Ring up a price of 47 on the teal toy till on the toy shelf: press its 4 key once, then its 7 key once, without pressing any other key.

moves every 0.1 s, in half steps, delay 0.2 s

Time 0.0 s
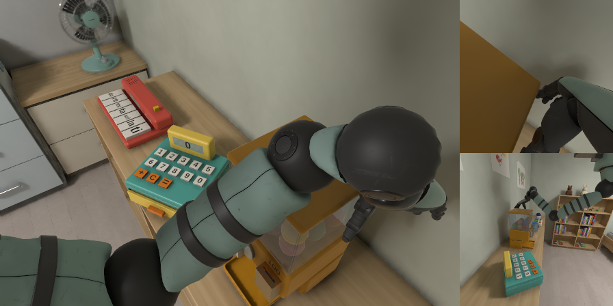C545 R554597311500600500583500556096t515488623i526605624m505606625r484606622l460602603e473593286

hold
R498486499499498497500
R497464496500496496500
R495440497500494491500
R489424499501494487500
R478422505504494482500
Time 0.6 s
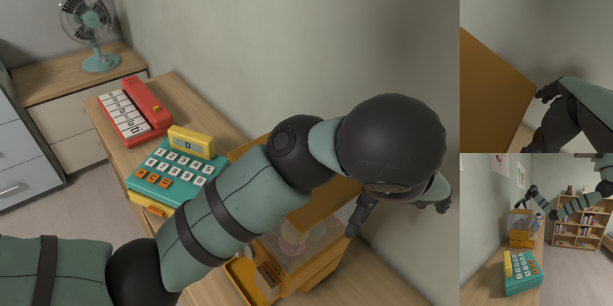C545 R554589311504600500581497559096t515488623i526605624m505606625r484606622l460602603e474592286

R466424515507494477500
R454432527509492476500
R446438534509492476500
R437450541508492477500
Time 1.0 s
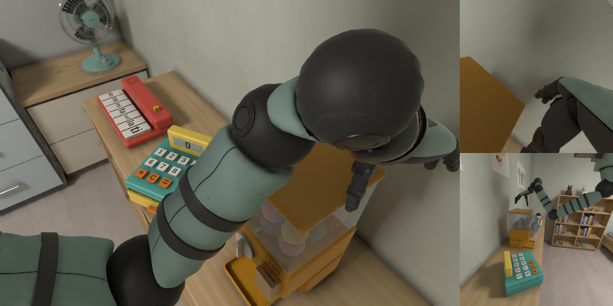C545 R547572314521598505576481562096t515488623i526605624m505606625r484606622l460602603e473592287

R431460549509490480500
R427468552508488482500
R424478553507488486500
R422492554505486489500
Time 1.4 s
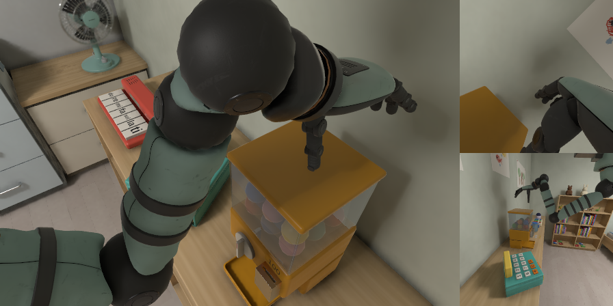C545 R533562325536592514567464565096t515488623i526605624m505606625r484606622l460602603e467597293

R423500552504486491500
R423510550503486495500
R426518549502484496500
R427526548500482500500
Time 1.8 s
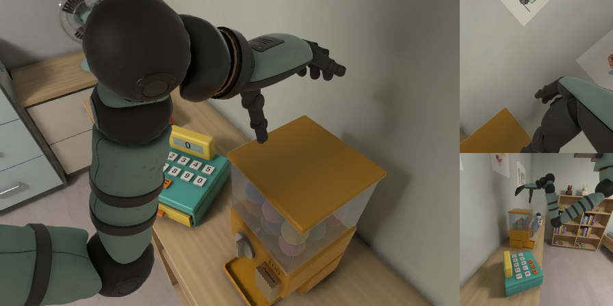C545 R515562337541589520557458571096t515488623i526605624m505606625r484606622l460602603e457604298

R430534547496484503500
R432540546496484505500
R435546545495482506500
R441552541492484507500
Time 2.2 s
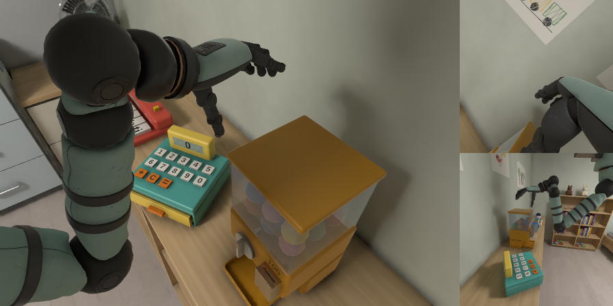C545 R499569347538590524548459578096t515488623i526605624m505606625r484606622l460602603e447610301

R445556538489484508500
R447560537489484510500
R453564535488486512500
R457568531485486513500
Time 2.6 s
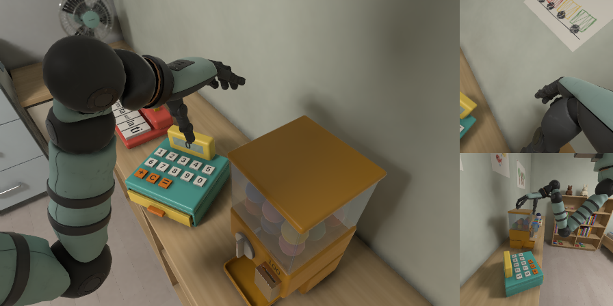C545 R486581356529593521540468586096t515488623i526605624m505606625r484606622l460602603e437616301

R462570529483486512500
R467572529482488514500
R470574526481490513500
R476578522481492513500
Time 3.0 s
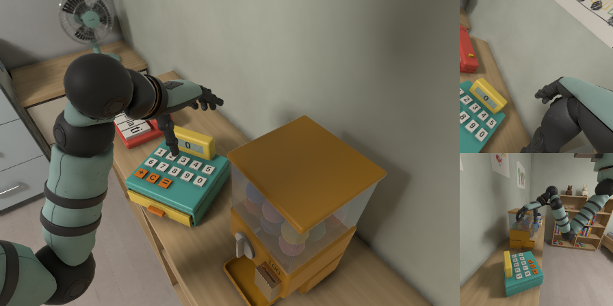C545 R477597362518598511533483593096t515488623i526605624m505606625r484606622l460602603e430619300

R480580519479492512500
R485578517479494512500
R491572515480496510500
R495560511481496509500
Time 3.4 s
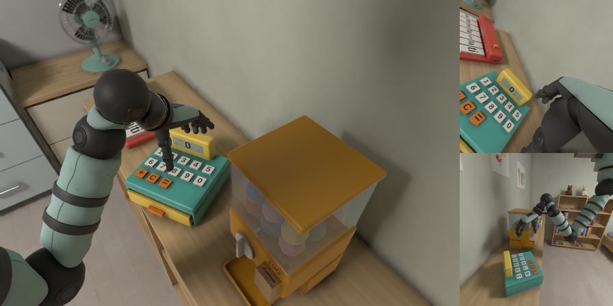C545 R472615366508600495528502596096t515488623i526605624m505606625r484606622l460602603e426621299

R498546508483496508500
R500526504489498506500
hold
R500500500
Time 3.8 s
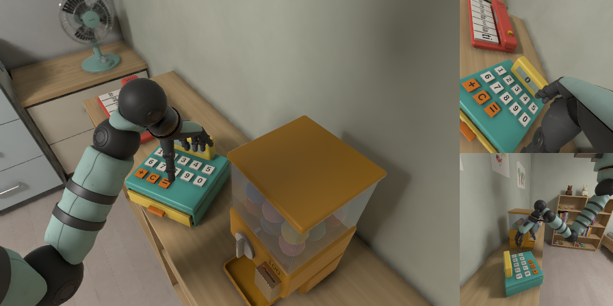C545 R471626367503598483525516595096t515488623i526605624m505606625r484606622l460602603e426620300

R500500500
hold
Rt507504501i500503499m500501500
Rt537527501i501509496m500509499r500504499
Rt558557487i503525486m500522495r499514495l499505497
Rt552583467i504532477m500539482r497528485l498510493
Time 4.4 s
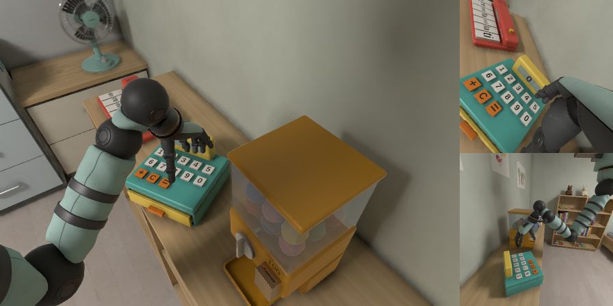C545 R471626367503598483525516595096t519490624i526607624m505607625r484606622l460602603e426620300

Rt513590453i503529477m500536479r497531480l496517486
Rt487564462i502518482r498522483l496517484
Ri501505495m500507493r499509492l498508492
Rt487510496i500502498m500499501r500503497l499502497
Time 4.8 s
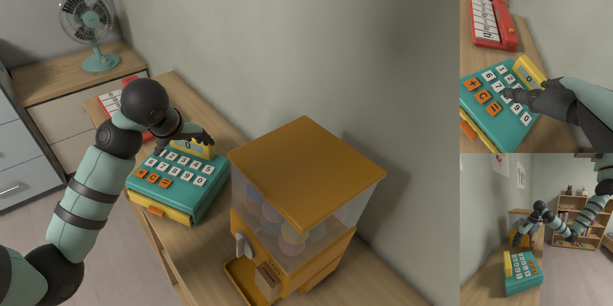C545 R471626367503598483525516595046t577582587i530638604m505647608r481636606l457615594e426620300

Rt494498506i499492507m500474517r501491508l501497502
Rt490489514i498482514m500417515r505445521l506474516
Rt483483516i497474518m500394474r509403496l514432508
Rt476482512i498482512m500418446r507409454l516420474
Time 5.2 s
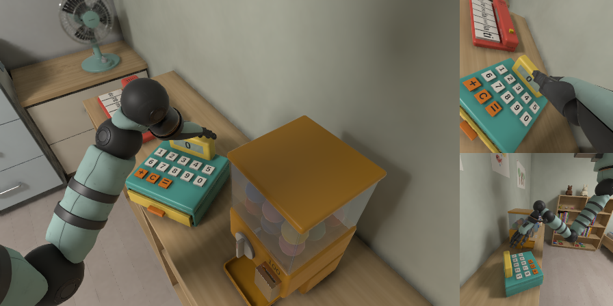C545 R471626367503598483525516595023t559599580i529637605m505637615r481637605l457618589e426620300

Rt483488506i499490506r503449439l511443452
Ri499493503m500496477
Rt497496502m500500493
Rt498498501m500501495r500500496l500501495
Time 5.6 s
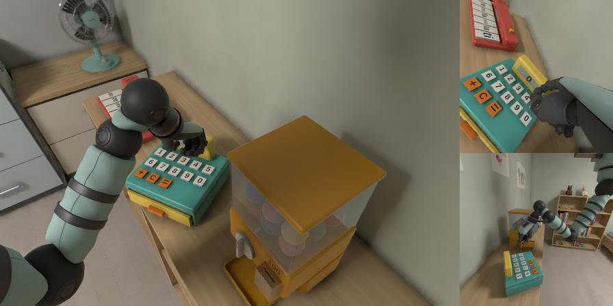C545 R471626367503598483525516595000t535581594i527615620m505539571r489537567l474535565e426620300

R502508505r500500498
R502522514497500501500m500501497
R503538521496502500500
R506552525494502499500t500500499
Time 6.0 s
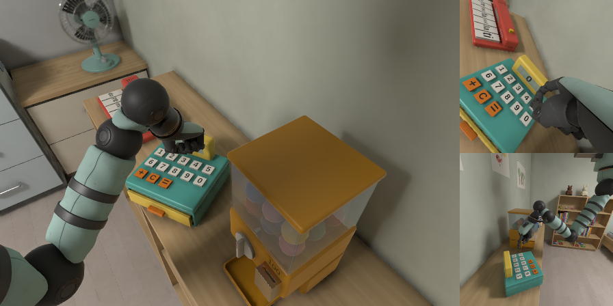C545 R471627368503598482525516595000t533578595i526610621m505540565r489537559l473536555e426620300

R504558520494502499500
R502550514496502498500
R499542506498502499500
R499534502
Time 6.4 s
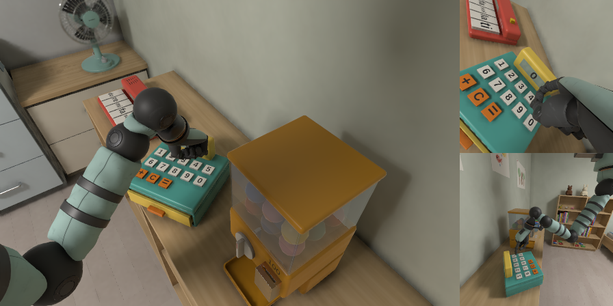C545 R472638373502597478527521594000t533578594i526610621m505540564r489538559l473536555e424621300

R500528500498500499500
R500524500
R500514500
R499508497
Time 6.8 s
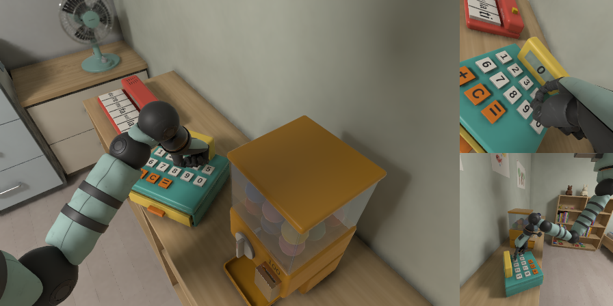C545 R472646373503597476527522594000t533578594i526610621m505540564r489538559l473536555e423622299

R499508497
hold
Ri500501500
R501496498
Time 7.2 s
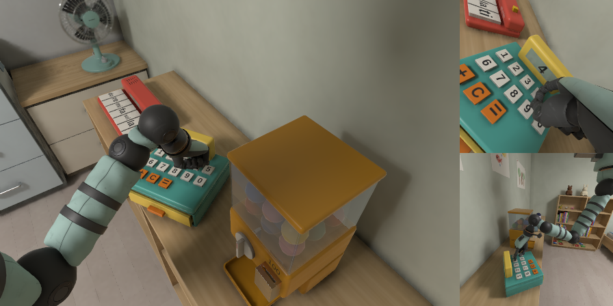C545 R472646373503597478528521594000t533578594i526610621m505540564r489538559l473536555e422622298

R499480497
R489466499
R474460499
R450468499501500503500
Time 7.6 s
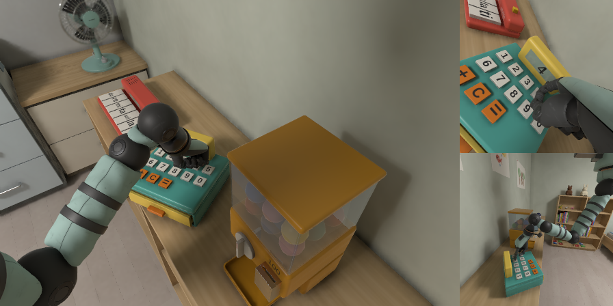C545 R472643373503597477527522594000t533578594i527611621m505540564r489538559l473536555e423622299

R428482497i500499500
R422500497502498501500
R428518497504498502500
R448530498
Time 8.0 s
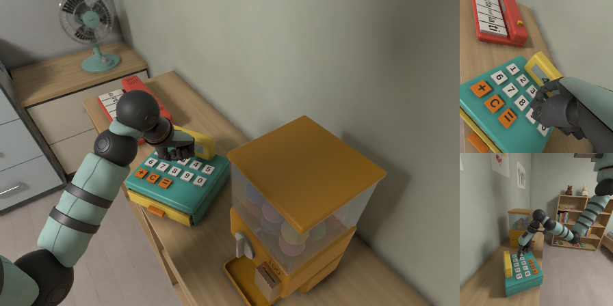C545 R459637373502597477527521594000t533578594i526610621m505540564r489538559l473536555e418624296

R472534498
R491532500
R497530501
R500520500
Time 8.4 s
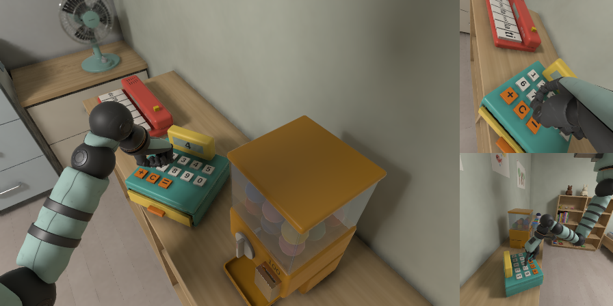C545 R450644372502598479526520594000t533578594i526610621m505540564r489538559l473536555e414627291

hold
R499508497
hold
Ri500502500
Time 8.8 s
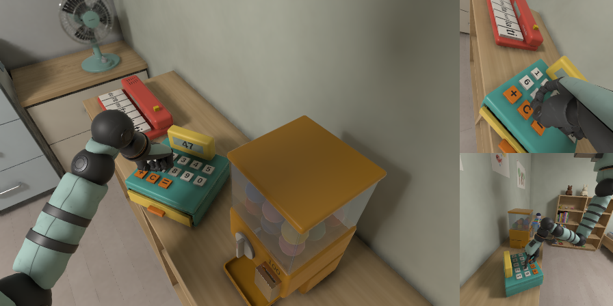C545 R450646373502598480526519595000t533578594i526609622m505540564r489538559l473536555e413627289

R499496497
R499480497i500503499
R504462495498500499500
R509448491i500500499
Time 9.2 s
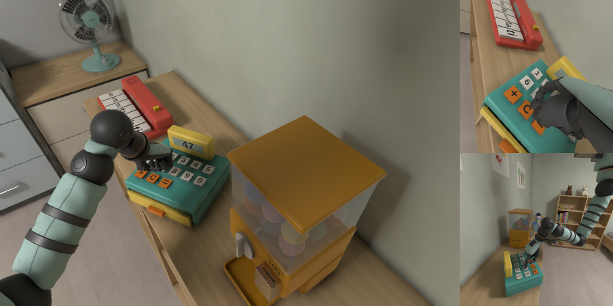C545 R449645372502598480526519594000t533578594i527611621m505540564r489538559l473536555e413627290

R513442482503500499500i500499500
R520438472506502496500
R525442461505502494500
R527446455508502493500
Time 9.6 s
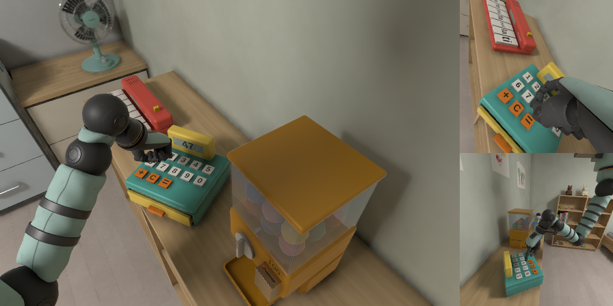C545 R453632368503598482527516595000t533578594i526610621m505540564r489538559l473536555e416626292

R524456458509502491500
R519468465508504493500
R513480477504502495500
hold
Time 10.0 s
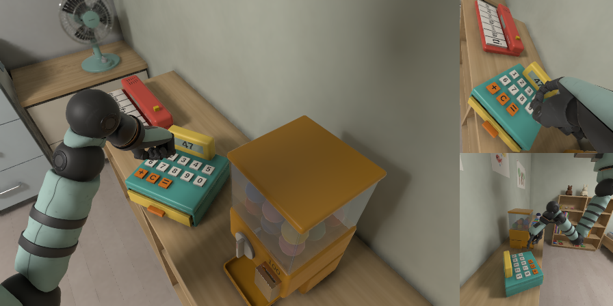C545 R458622360509599489530508595000t533578594i526610621m505540564r489538559l473536555e417626289

hold
hold
hold
hold
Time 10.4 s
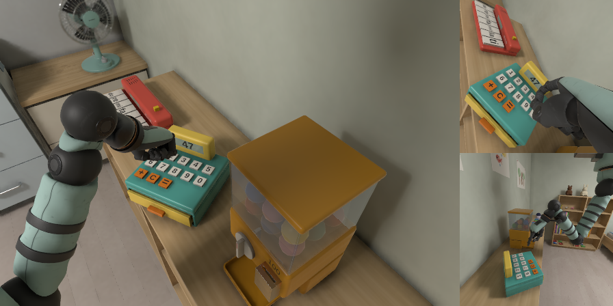C545 R459621358510599489530507595000t533578594i526610621m505540564r489538559l473536555e417626289

hold
hold
hold
hold
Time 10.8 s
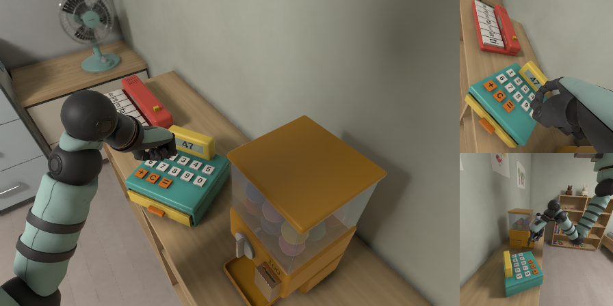C545 R459621358510599489530507595000t533578594i526610621m505540564r489538559l473536555e417626289

hold
hold
hold
hold
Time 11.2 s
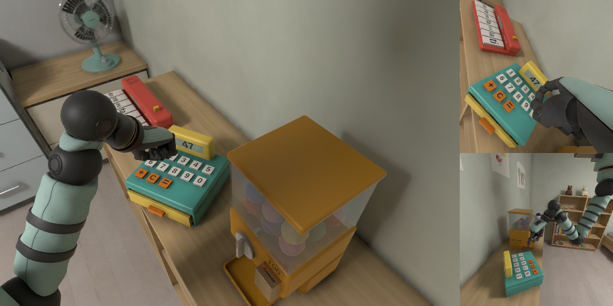C545 R459621358510599489530507595000t533578594i526610621m505540564r489538559l473536555e417626289

done
